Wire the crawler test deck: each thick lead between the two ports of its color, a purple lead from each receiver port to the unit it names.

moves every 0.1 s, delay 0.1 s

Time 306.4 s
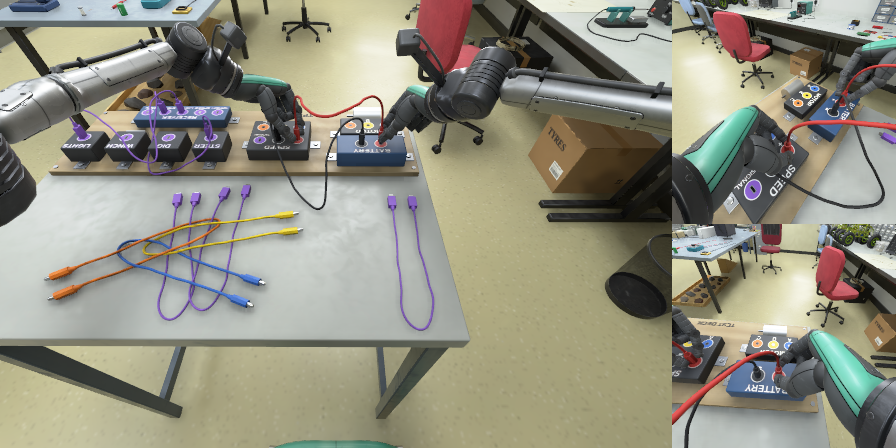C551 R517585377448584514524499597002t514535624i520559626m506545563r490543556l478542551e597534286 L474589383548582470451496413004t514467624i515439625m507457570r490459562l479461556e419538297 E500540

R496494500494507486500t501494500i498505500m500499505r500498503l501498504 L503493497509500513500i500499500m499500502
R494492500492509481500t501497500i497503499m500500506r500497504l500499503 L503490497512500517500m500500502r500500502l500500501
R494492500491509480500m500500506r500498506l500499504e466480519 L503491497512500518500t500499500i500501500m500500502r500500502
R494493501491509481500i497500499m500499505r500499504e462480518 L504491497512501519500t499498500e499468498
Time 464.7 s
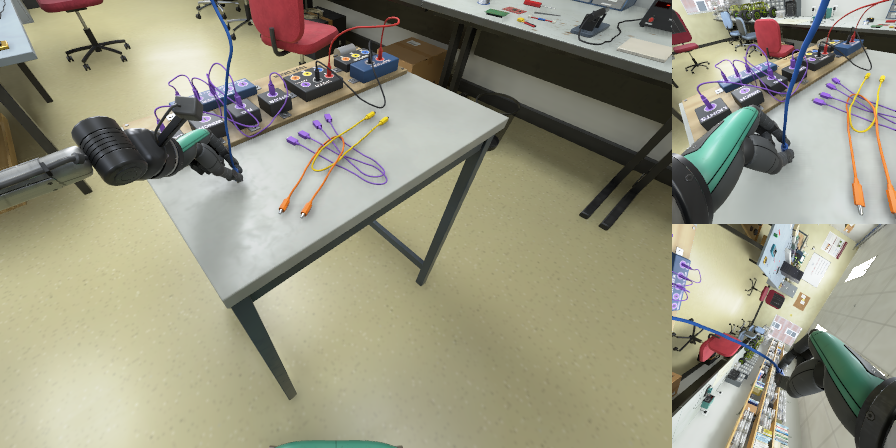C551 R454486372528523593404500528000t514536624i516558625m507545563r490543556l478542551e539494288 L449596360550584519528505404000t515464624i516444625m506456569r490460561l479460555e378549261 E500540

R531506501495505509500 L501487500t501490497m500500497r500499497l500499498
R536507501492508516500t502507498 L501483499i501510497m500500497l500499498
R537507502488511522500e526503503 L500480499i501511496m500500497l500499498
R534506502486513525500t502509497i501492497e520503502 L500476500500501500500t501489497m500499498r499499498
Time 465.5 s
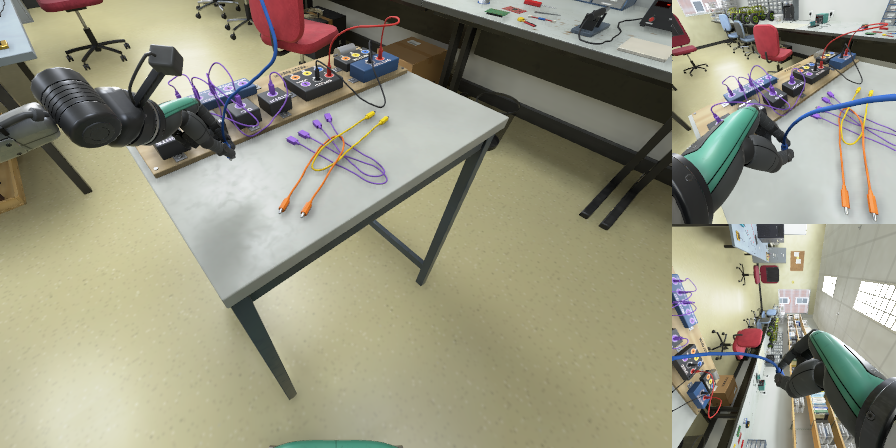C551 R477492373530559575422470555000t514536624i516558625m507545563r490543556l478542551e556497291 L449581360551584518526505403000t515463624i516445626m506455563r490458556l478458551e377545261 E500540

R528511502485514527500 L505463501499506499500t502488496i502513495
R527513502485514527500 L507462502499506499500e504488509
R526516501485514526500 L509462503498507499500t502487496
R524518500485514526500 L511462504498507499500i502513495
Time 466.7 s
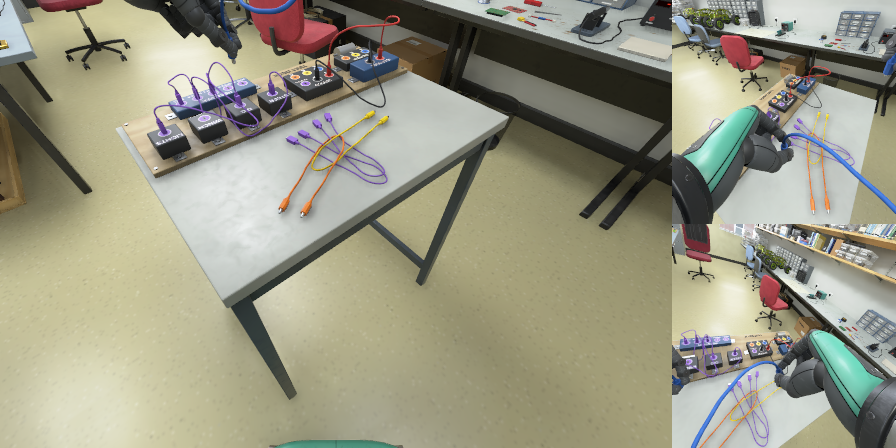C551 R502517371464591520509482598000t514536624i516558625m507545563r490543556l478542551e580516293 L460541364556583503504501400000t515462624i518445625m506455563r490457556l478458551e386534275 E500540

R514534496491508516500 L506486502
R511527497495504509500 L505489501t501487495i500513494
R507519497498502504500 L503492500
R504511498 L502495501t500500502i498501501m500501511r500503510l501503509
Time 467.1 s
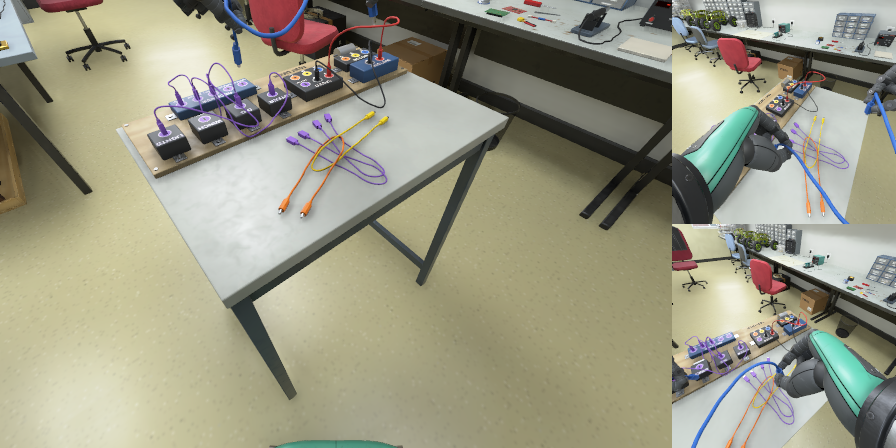C551 R506530370445583514523499597000t514536624i516558626m507545563r490543556l478542551e589527290 L462536366556583502503500400000t515458623i518449624m506455563r490457556l478458551e389531278 E500540

R501504499
Lt502498501i501503500
Lt502494500i501505499r500500503
Lm500500501
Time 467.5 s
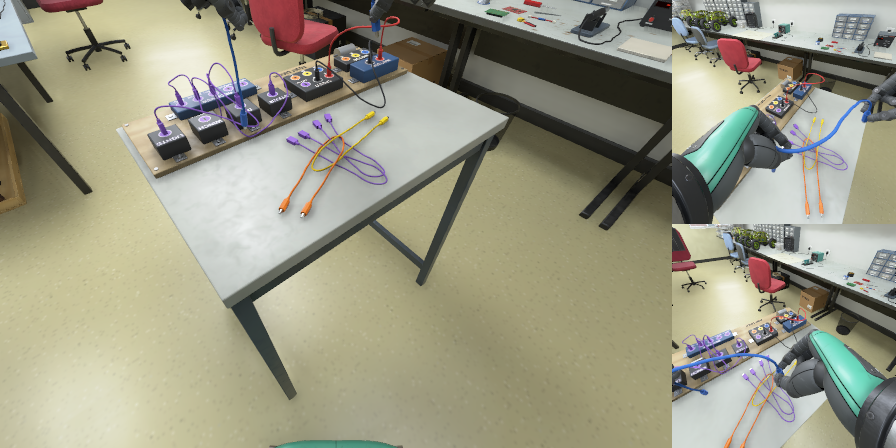C551 R508533370445582514524499597000t514536624i516558626m507545563r490543556l478542551e591528290 L463534366556583502503500400000t514460625i517449626m506456573r490460565l479461559e389531279 E500540

Lt501493499
Lt502490496i501508497r500500499l500500499
Lt502484494i502514494m500500497r500500497l500500497
Lt503478492i503519492l501500497
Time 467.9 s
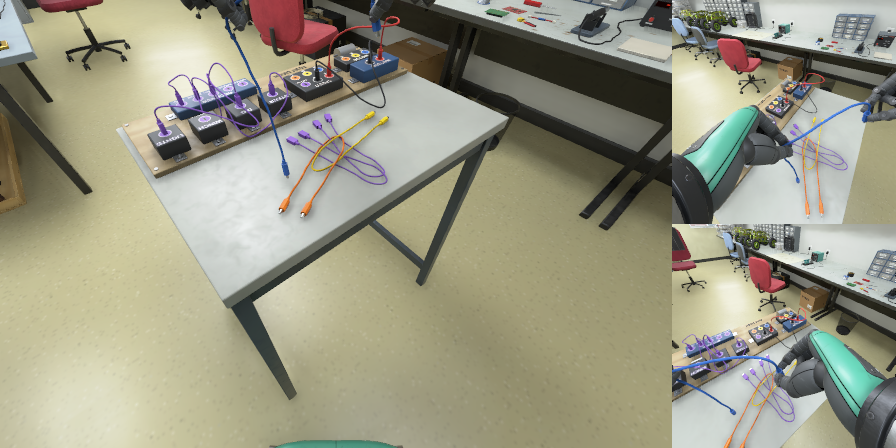C551 R507533370445582514524499597000t514536624i516558626m507545563r490543556l478542551e591528290 L463534366556583502503500400000t514459626i517450625m506456574r490460566l479461560e389531279 E500540

Lm500500497r500500497
Lm500500497r500500497l501499497
Li503517492m500500497
Lm500500497r500500497l500500498
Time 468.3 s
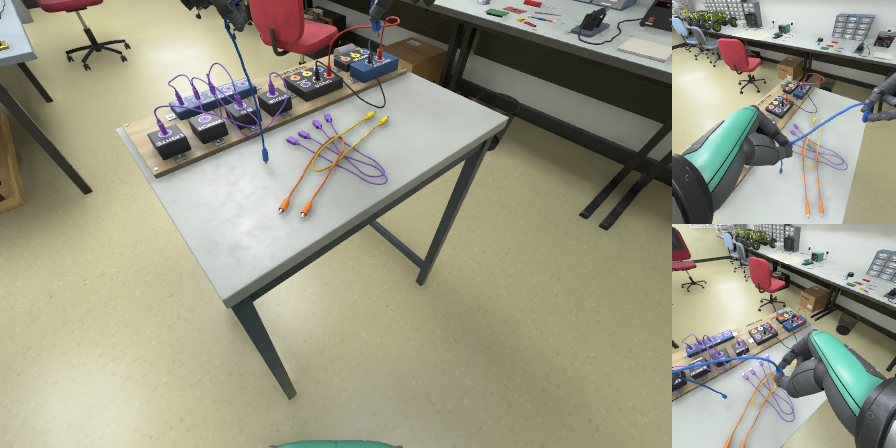C551 R507533370445582514524499597000t514536624i516558626m507545563r490543556l478542551e591528290 L463535366556583502503500400000t513459626i518452625m506456570r490460562l479461556e389531279 E500540

Lm500500497r500500497l500500498
Lm500500497l500500498
Lm500500497r500499497l500499498
Lm500500497
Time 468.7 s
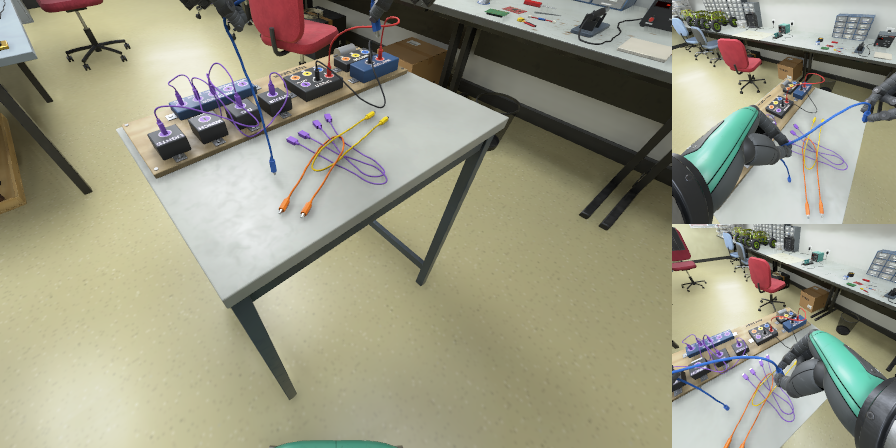C551 R507533370445582514524499597000t514536624i516558626m507545563r490543556l478542551e591528290 L463535366556583502503500400000t512458625i517451625m506456566r490460559l479461553e389531279 E500540

Ll500499499
Rt500506498i501493498 Lm500499498r499499499l500499499
hold
Lr500499499l500499499
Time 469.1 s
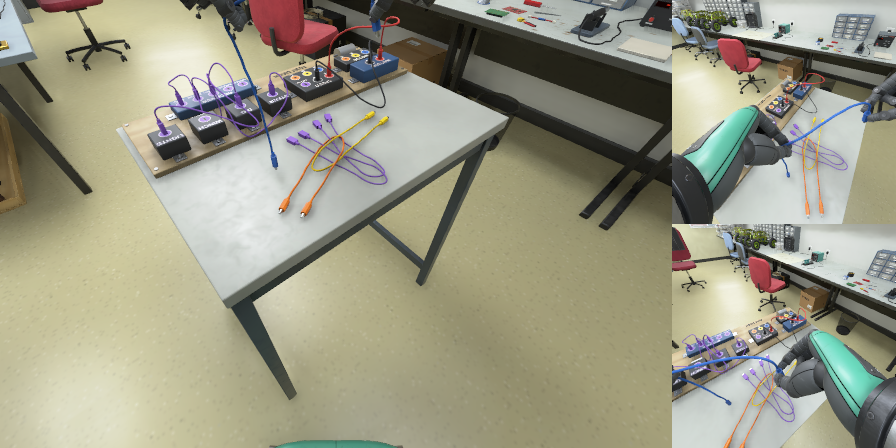C551 R507533370445582514524499597000t514536624i516558626m507545563r490543556l478542551e591528290 L463535366556583502503500400000t512458625i517451625m506456563r490459557l478459552e389531279 E500540

Lr500498499
hold
hold
hold
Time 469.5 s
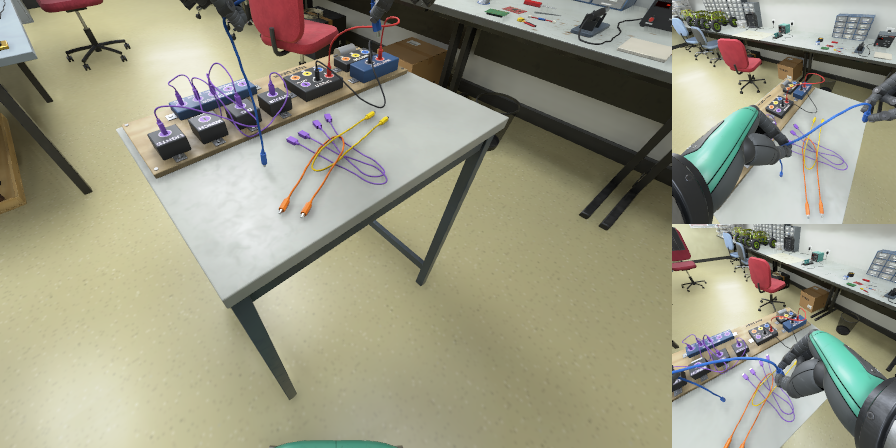C551 R507533370445582514524499597000t513536624i516558626m507545563r490543556l478542551e591528290 L463535366556583502503500400000t512458625i517451625m506455563r490457556l478458551e389531279 E500540

hold
hold
hold
hold
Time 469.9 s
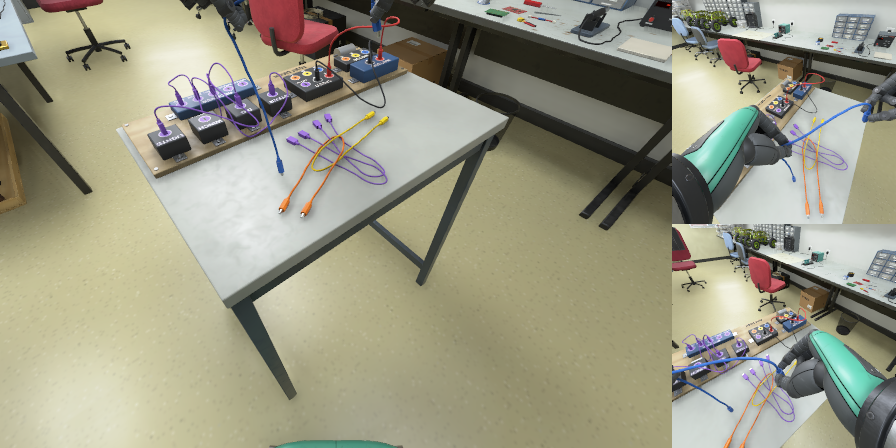C551 R507533370445582514524499597000t513536624i516558626m507545563r490543556l478542551e591528290 L463535366556583502503500400000t512458625i517451625m506455563r490457556l478458551e389531279 E500540

hold
hold
hold
hold
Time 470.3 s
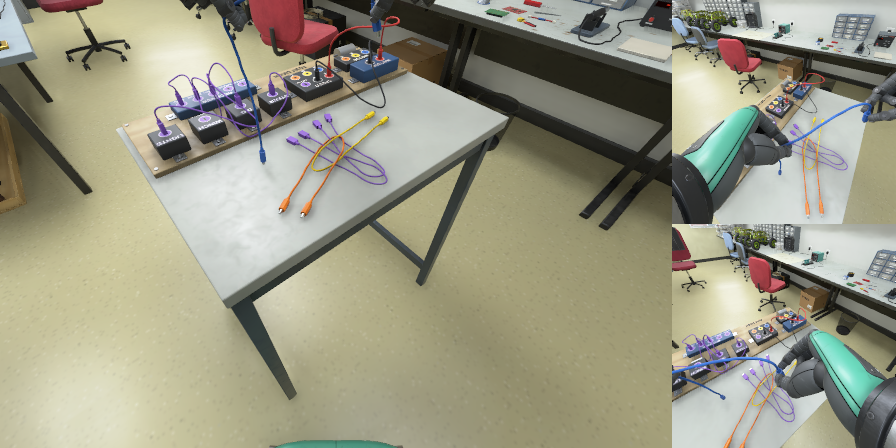C551 R507533370445582514524499597000t513536624i516558626m507545563r490543556l478542551e591528290 L463535366556583502503500400000t512458625i517451625m506455563r490457556l478458551e389531279 E500540

hold
hold
hold
hold
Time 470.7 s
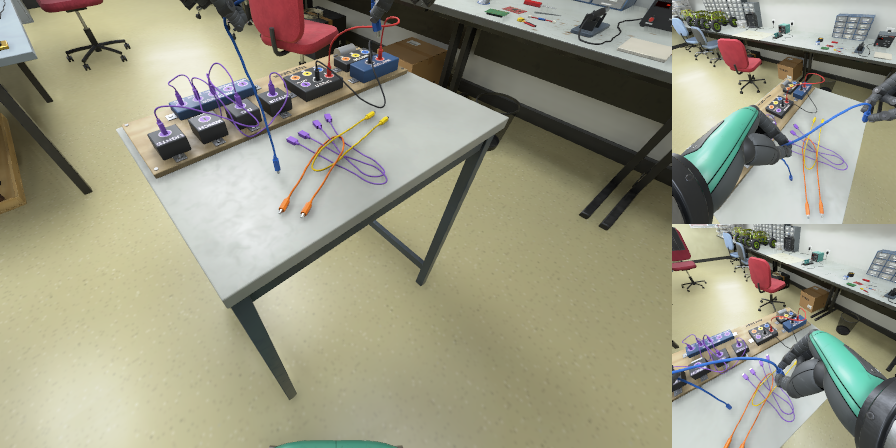C551 R507533370445582514524499597000t513536624i516558626m507545563r490543556l478542551e591528290 L463535366556583502503500400000t512458625i517451625m506455563r490457556l478458551e389531279 E500540

R498491499 L499502499
R495481498t502507498 L498505499
R490471497 L496510499
R486467497 L494515498
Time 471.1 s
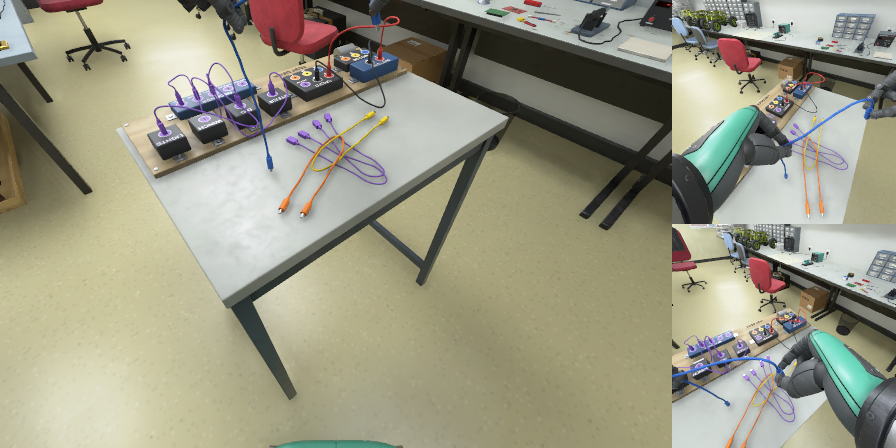C551 R507531370445582514524500597000t513536624i516558626m507545563r490543556l478542551e590527290 L463535366556583502503500400000t512458625i517451625m506455563r490457556l478458551e389531278 E500540

R481466496 L492521498
R477469495 L491525497
R474473494 L490528497
R473477494e478481505 L489531497
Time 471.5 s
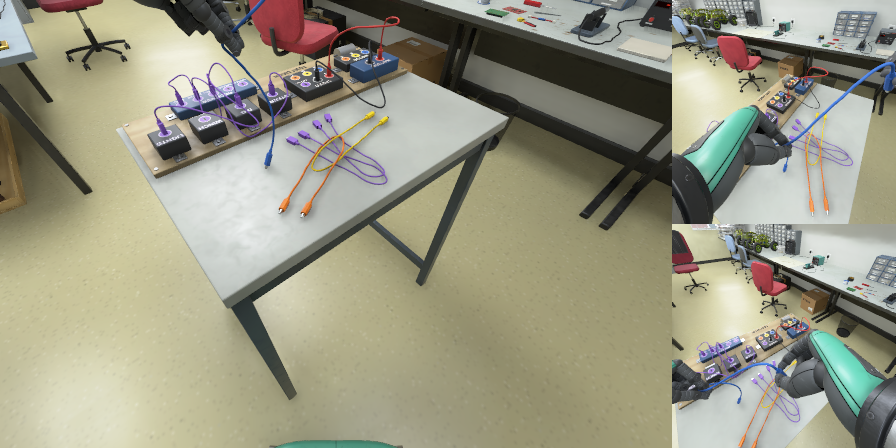C551 R500517368445582514524500597000t513536624i516558626m507545563r490543556l478542551e582520293 L460543365556583502503500400000t512458625i517451625m506455563r490457556l478458551e386535276 E500540

R471482493 L488532497
R470487493 L488534496
R469493493500500501500t501503499i500496498r500500501 L488534496
R470496494t501496502i500502501m499499511r500498510l501497508 L488534497
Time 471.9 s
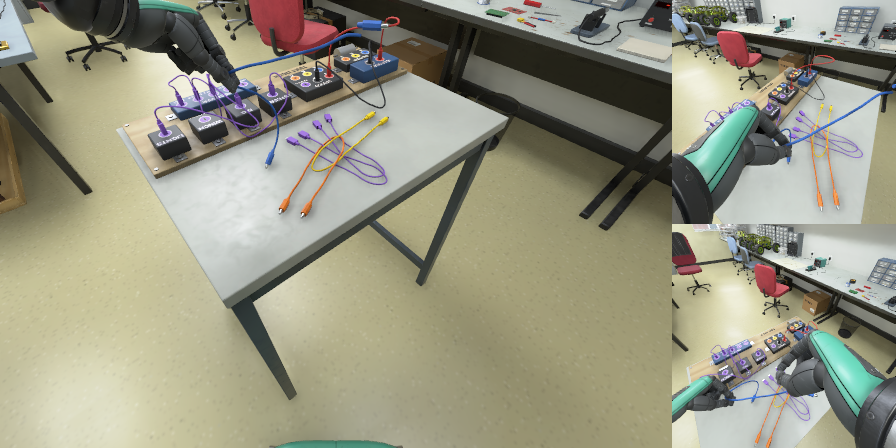C551 R488510365445582514524499597000t515541622i517553624m507545563r490543556l478542551e573514295 L456556364556583502503500400000t512458625i517451625m506455563r490457556l478458551e382540270 E500540

R480499496t501499502i500500502 L492522498
hold
Rt500504501i500496500
Rt500502500i501496499
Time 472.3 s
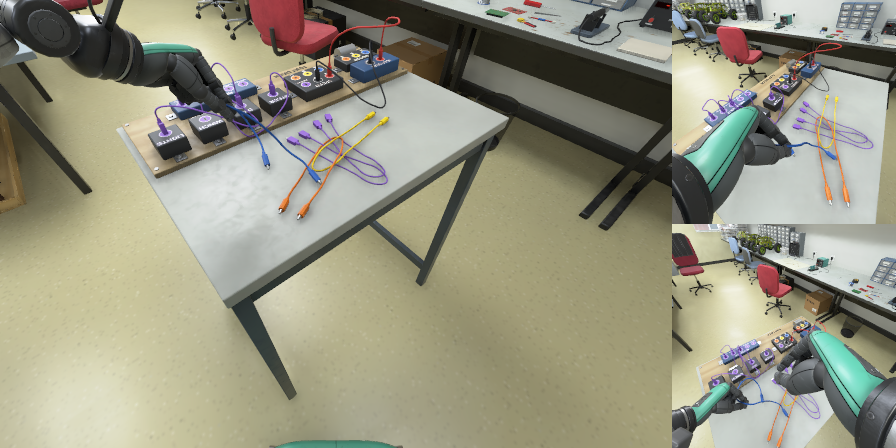C551 R480509364445582514524500597000t515539624i516554626m506544574r490541565l479539559e568513296 L452565363557582502503500400000t512458625i517451625m506455563r490457556l478458551e380542267 E500540

Rt501509497i502489496m500500498r500500499l500500499
Rt501515494i503483494m500500497r500500497l500500497 L499500500
Rt500509497i501490497l501500497
Rt500504498i500495498m501500497r500500497
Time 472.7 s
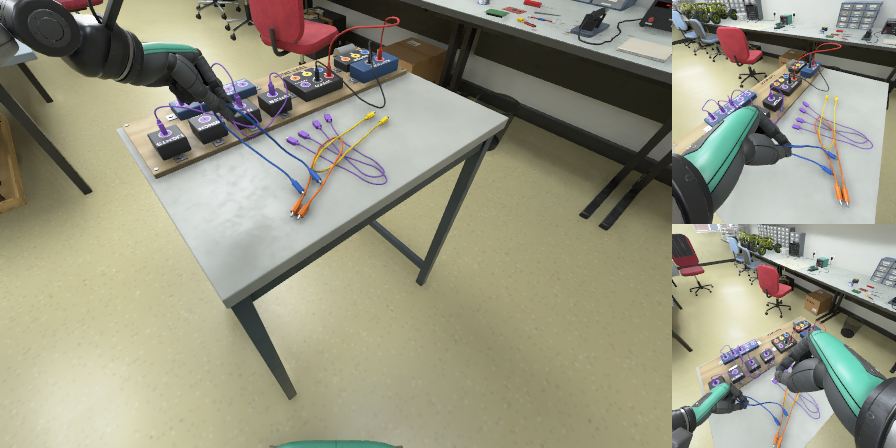C551 R480509364444582514524500597000t515541625i517551625m506544573r490541565l479539559e567513296 L452565363556583502503500400000t512458625i517451625m506455563r490457556l478458551e380542267 E500540

R500499499t500503499i499497499m501500497r500500497l501501498
Rt500503499i500501500m500500498r500500498l500501499
Rm500500501r500500501l500501501
Rt501505499i501499500l500500502
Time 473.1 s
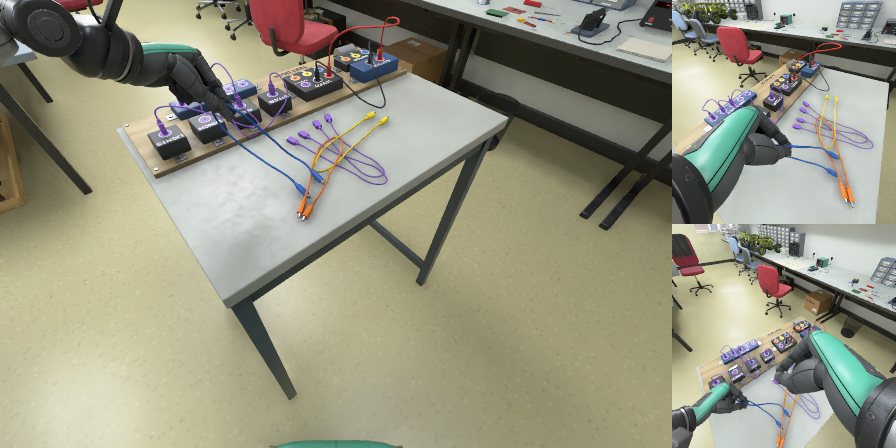C551 R480509363444582514524500597000t514539625i517550625m507544569r490541561l479540555e567513296 L452565363556583502503500400000t512458625i517451625m506455563r490457556l478458551e380542267 E500540

R500500500t500504499i501500500m500500502r500500502
Rm500500502r500500502l500499502
Rt500506498i500497499m500500501r499500500l500500501
Rt500504499i499500500
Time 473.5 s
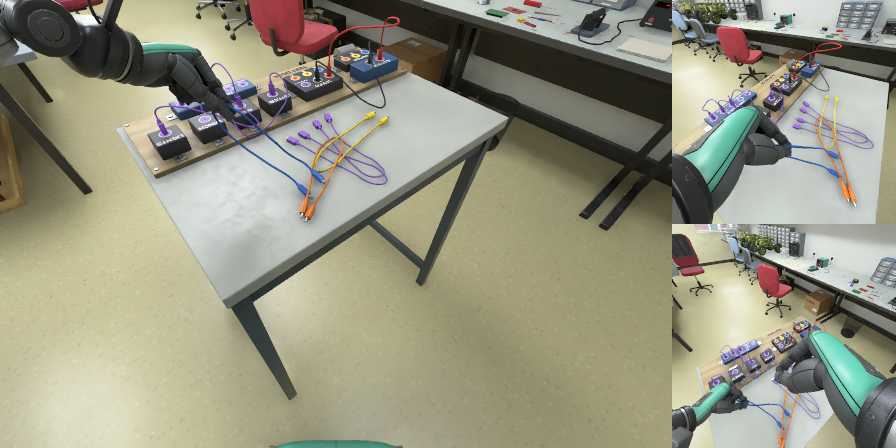C551 R480509363444582514524500597000t515539625i518551626m506544571r490541563l479540557e567513296 L452565363556583502503500400000t512458625i517451625m506455563r490457556l478458551e380542267 E500540

Rr499500500
Rt501505498i501497499r501500500
Rt501505498m500500498r500500499l500500499
Rr500500498l500500498
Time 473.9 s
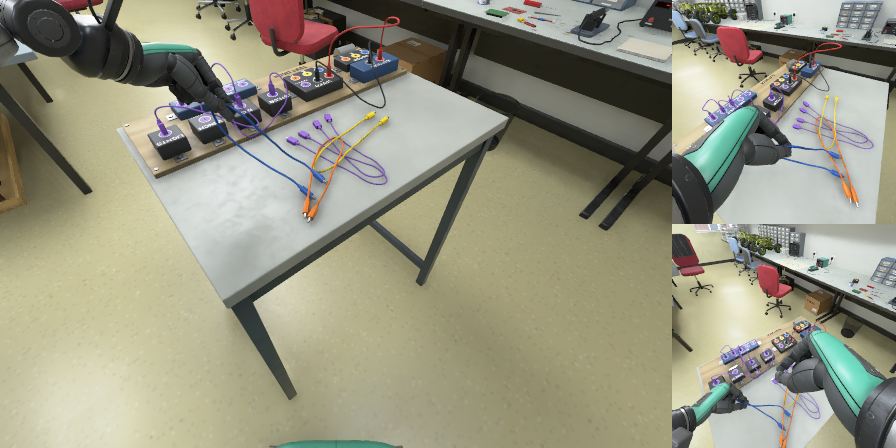C551 R480509364444582514524500597000t514540624i517552626m506544572r490541564l479540558e567513296 L452565363556583502503500400000t512458625i517451625m506455563r490457556l478458551e380542267 E500540

Rm500500497
Rr500501498
Rl501501499
hold
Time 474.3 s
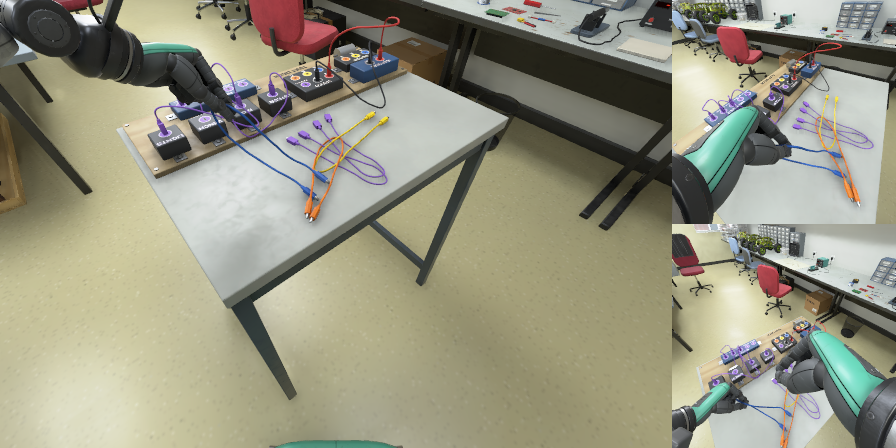C551 R480509364444582514524500597000t515541624i518552626m506544569r490541562l478540556e567513296 L452565363556583502503500400000t511458625i517451625m506455563r490457556l478458551e380542267 E500540

hold
hold
Ri500497499
hold
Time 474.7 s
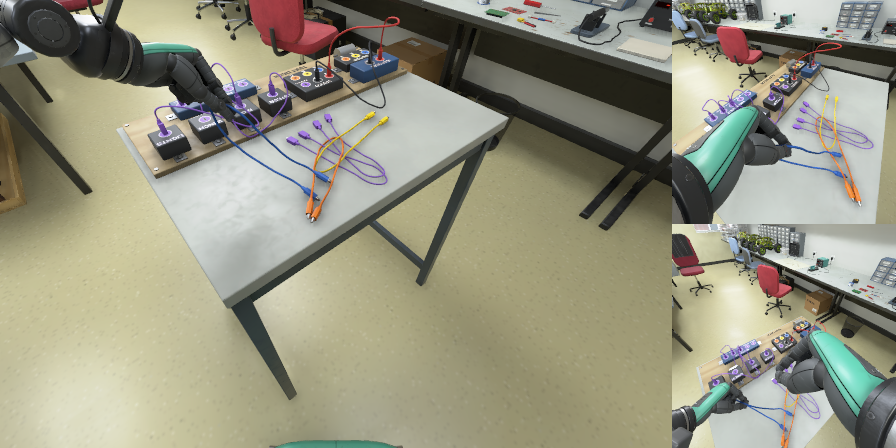C551 R480509364444582514524500597000t515541624i518552626m506544569r490542561l479541555e567513296 L452565363556583502503500400000t511458625i517451625m506455563r490457556l478458551e380542267 E500540

hold
hold
hold
hold
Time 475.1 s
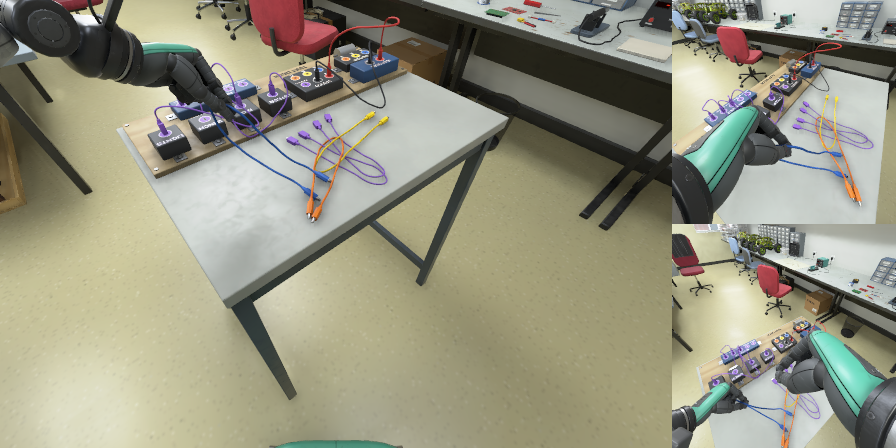C551 R480509364444582514524500597000t515541624i518552626m506544569r490542561l479541555e567513296 L452565363556583502503500400000t511458625i517451625m506455563r490457556l478458551e380542267 E500540

hold
hold
hold
R506502503501499499500t500502499i500498499 L498493501500499500500
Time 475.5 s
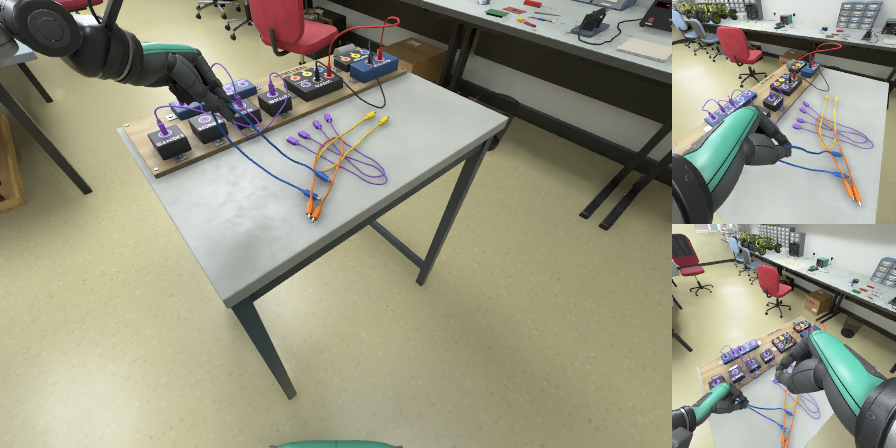C551 R480509364444582514524500597000t515541624i518552626m506544569r490542561l479541555e567513296 L452565363556583502503500400000t511458625i517451625m506455563r490457556l478458551e380542267 E500540

R512506507502498498500t500495500i500505501m500500502r500500502l500499501 L496486502500498500500
R520511512506493494500t500487500i499513501m500500505r500498503l501498503 L495480503500497500500
R524514514510488490500t500485500i498516500m500500505r500498504l500499504 L494478504500497500500
R524516514514483486500t500489500r500499503l500499502 L493477505500497500500
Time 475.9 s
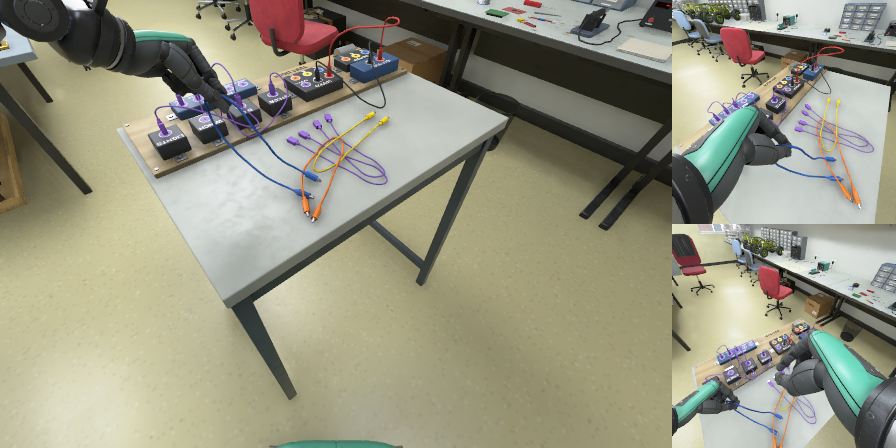C551 R484511366447583515520495598000t515536624i517557627m506544571r490541563l479539556e571515296 L451561363556583503505500400000t511458625i517451625m506455563r490457556l478458551e380541267 E500540

R520516512517481484500t500495500i498505499l500500501 L493477505500496500500
R515517510519479483500t500499500r500501501l500500501 L494478505500496500500
R511518509519478483500 L493477507500496500500
R509519508519478482500t500501500e516512495 L494478509500496500500
